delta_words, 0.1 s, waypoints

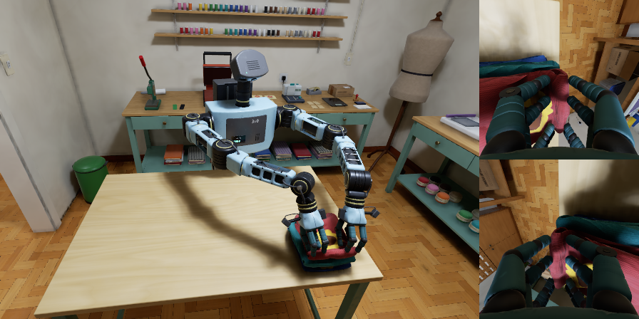R 273 679 558, 25 88 -41, -12 45 89, 20, tips 18 -19 131, 19 17 131, -19 18 131, -19 -18 131. L 389 679 574, -5 89 -45, 12 -45 -89, 26, tips 18 21 131, 19 -21 131, -19 -21 131, -19 21 131. Base. Camera 788, 2 53 85, 100 -4 0

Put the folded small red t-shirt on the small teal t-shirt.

R right 1 near 1 tipaway 0 open 7t500498500i500504500m500504500r500495500 L right 1 near 2 tipaway 0 open 1t500501500i500500499m500500500r500501500 B500500500
